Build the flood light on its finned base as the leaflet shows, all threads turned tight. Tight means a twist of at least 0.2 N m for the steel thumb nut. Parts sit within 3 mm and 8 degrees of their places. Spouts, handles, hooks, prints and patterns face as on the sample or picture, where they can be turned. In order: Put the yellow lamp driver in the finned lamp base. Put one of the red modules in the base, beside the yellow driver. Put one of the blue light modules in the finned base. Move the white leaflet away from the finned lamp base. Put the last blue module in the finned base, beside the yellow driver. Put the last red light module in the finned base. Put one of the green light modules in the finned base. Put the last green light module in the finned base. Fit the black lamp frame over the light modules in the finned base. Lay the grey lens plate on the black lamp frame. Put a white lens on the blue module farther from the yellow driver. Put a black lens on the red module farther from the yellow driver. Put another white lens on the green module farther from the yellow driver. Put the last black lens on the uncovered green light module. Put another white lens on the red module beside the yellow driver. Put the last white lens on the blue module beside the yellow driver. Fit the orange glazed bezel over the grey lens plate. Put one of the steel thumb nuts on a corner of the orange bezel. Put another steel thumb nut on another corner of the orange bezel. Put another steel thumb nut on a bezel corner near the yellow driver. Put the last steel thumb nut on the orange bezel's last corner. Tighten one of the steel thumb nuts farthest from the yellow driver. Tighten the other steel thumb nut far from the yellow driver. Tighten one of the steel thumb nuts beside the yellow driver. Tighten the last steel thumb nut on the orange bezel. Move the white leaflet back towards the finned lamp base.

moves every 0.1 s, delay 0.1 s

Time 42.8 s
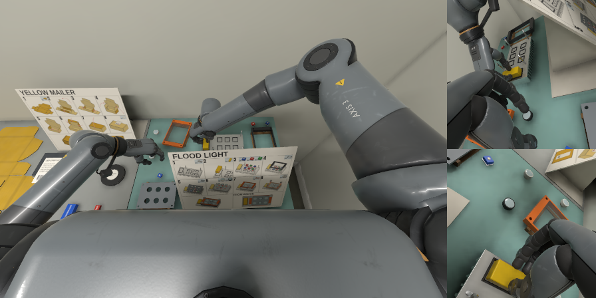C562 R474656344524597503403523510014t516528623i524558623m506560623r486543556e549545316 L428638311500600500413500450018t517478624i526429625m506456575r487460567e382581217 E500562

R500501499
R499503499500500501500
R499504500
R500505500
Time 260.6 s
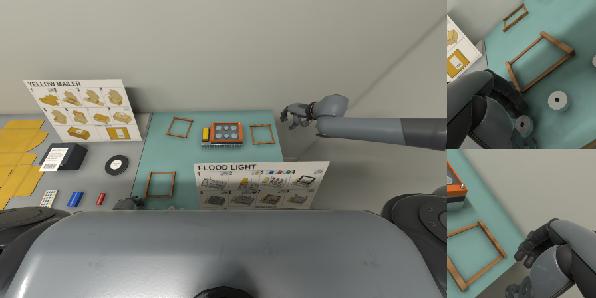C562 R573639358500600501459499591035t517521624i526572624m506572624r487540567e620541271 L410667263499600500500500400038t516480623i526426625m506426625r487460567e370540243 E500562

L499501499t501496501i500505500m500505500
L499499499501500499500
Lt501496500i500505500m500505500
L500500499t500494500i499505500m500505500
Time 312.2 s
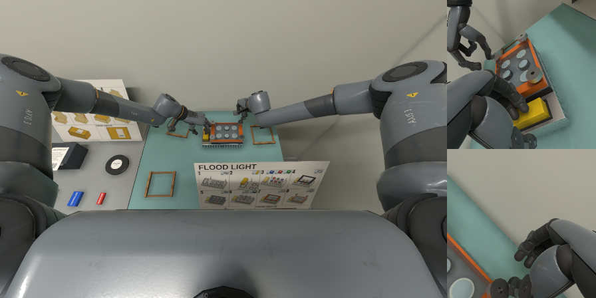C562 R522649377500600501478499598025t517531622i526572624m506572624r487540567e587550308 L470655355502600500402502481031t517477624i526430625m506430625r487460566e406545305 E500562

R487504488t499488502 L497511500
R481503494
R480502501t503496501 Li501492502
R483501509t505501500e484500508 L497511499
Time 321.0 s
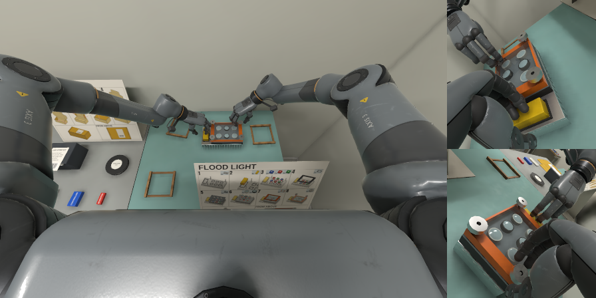C562 R520650369496600499403496475033t517522623i526571624m506571625r487540567e572555313 L470655355502600500402502481031t517477624i526429625m506429624r487460566e406546305 E500562

R501501503t500504501i500496501m500495500
Ri500496501m500495500
Rt500504500i500495500m500495500
Rt500505500m500495500
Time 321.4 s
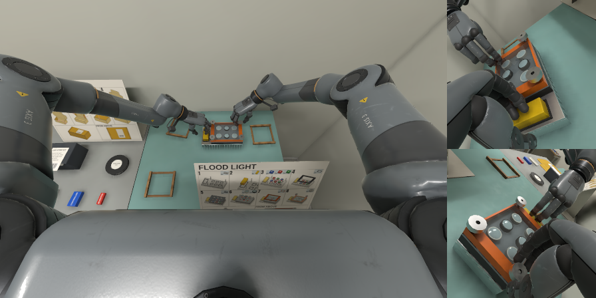C562 R521650369496600499403496475023t517526624i525567625m506565625r487540567e572555313 L470655355502600500402502481031t517477624i526429625m506429624r487460566e406546305 E500562

Rt500506499i500499499m500500499 Li500495501
Rt501512497i499492498m500495497r500500499
Rt502523492i499486496m500489495r500500497
R500501501500502500500t504531487i498481494m500484493
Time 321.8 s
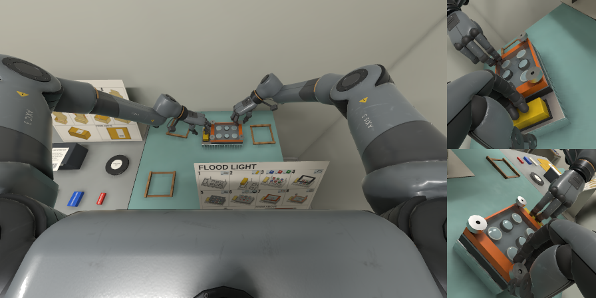C562 R521650369496600499403496475018t517529624i525565625m506563624r487540566e572555313 L470655355502600500402502481031t517477624i526429624m506429624r487460566e406546305 E500562

R500501501500508500500r500500497e512499497
R500501501500515501500t504531487i498481493m500485493r500500497
R500501501500518501500t505531487m500485493r500500497
R500501502500519500500r500500497
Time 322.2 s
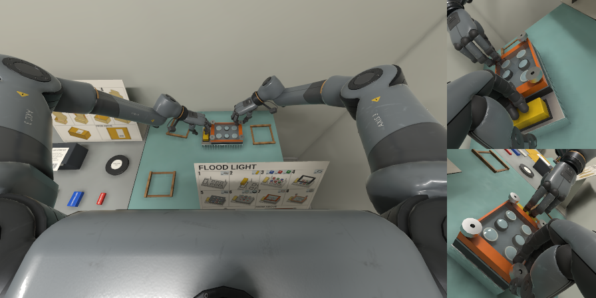C562 R521650369495600500401495491016t515530623i525564625m506562624r487540562e577554312 L470655355502600500402502481031t517477624i526429624m506429624r487460566e406546305 E500562

R500501502500519500500
R500500502500519500500t507531487r500500497
R500500502500518501500
R500500502500519501500 Lm500500501
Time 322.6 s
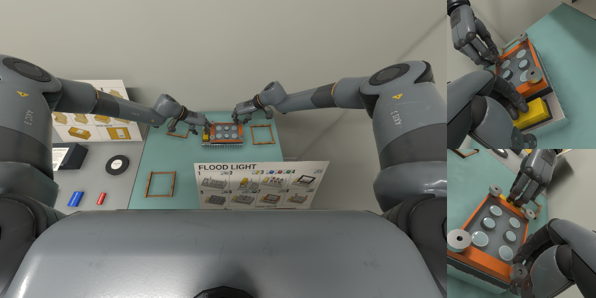C562 R521650369496600501402496519016t515530623i525564625m506562624r487540559e584551309 L470655355502600500402502481031t517477624i526429624m506429624r487460566e406546305 E500562

R500500501500519500500t507531487r500501499
R499500501500518500500
R499500501500518500500
R499500501500519501500r500501499
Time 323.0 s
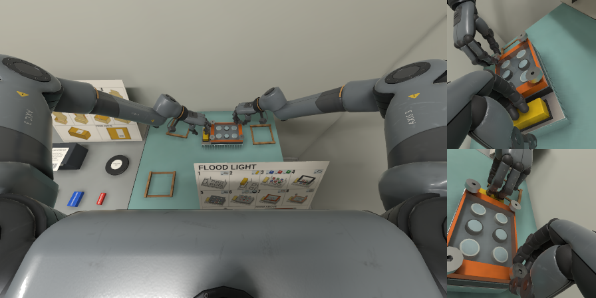C562 R520650369496600503411495545016t516530623i525564625m506561624r487541558e588549307 L470655355502600500402502481031t517477624i526430624m506430624r487460566e406546305 E500562

R499500501500519501500
R499500501500518500500
R499500501500518500500
R499500501500519500500
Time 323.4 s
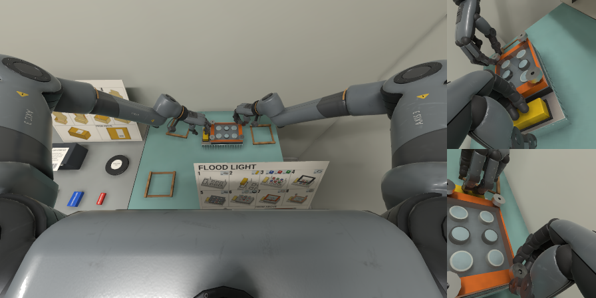C562 R520650369497600504427495568016t516530623i525564625m506561624r487542557e591548306 L470655355502600500402502481030t517477624i526430624m506430624r487460566e406546305 E500562

R499500501500519500500 Li500494502
R499500502500518500500e502504498
R499500502500513500500 Lm500499501
R500500501500508500500
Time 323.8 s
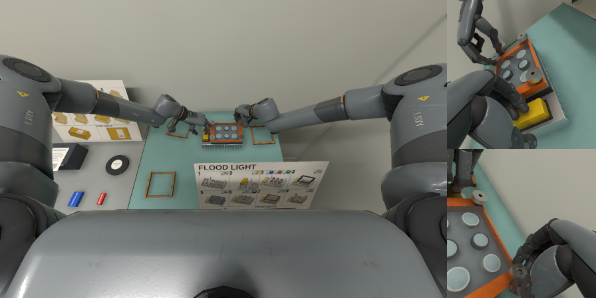C562 R520651369498600504448495585016t515530623i525564625m506562624r487542557e592549305 L470655355502600500402502481031t517477624i526430625m506430625r487460566e406546305 E500562

R500500502500507500500t509531487r500501500 Lm500499500
R499500502500507500500
R499500501500506500500
R499500501500506500500
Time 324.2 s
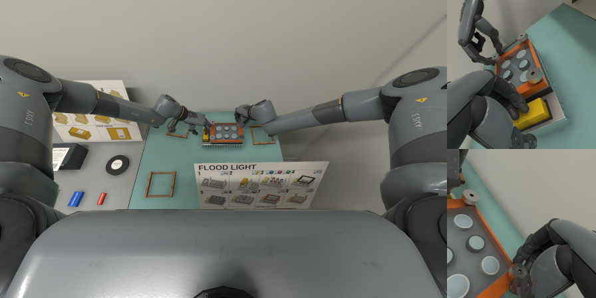C562 R520651369498600504457495590016t515530623i525564625m506562624r486543557e591551305 L470656355502600500402502481031t517477624i526430625m506429625r487460566e406546305 E500562

R500501502500499500500
hold
hold
hold
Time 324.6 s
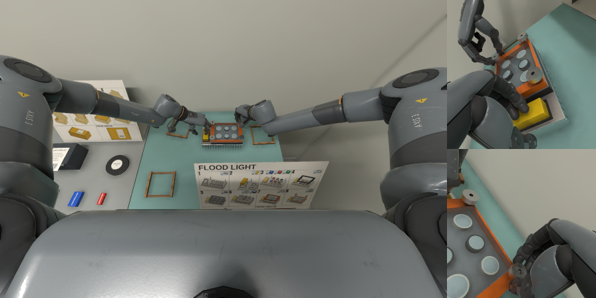C562 R520651369499600505456495590016t516530623i525564625m506561624r486543557e592551305 L470656355502600500402502481031t517477624i526430625m506429625r487460566e406546305 E500562

Li501493501
R499501501500502500500 Lm500501500
R500501501500506500500
R500501501500511500500
R500501502500513500500t511531487 Li501493501
R499501501500512501500
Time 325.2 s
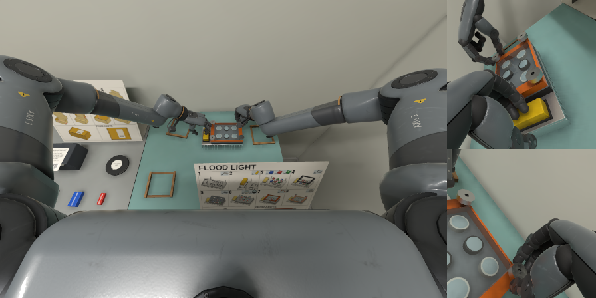C562 R521651369499600505464495593016t515530623i525564625m506561624r486543557e591552305 L470656355502600500402502481031t517477624i526430625m506429625r487460566e406546305 E500562

Rt511532486m500489495
R497501501499503500500
Ri498480493m500492497
hold
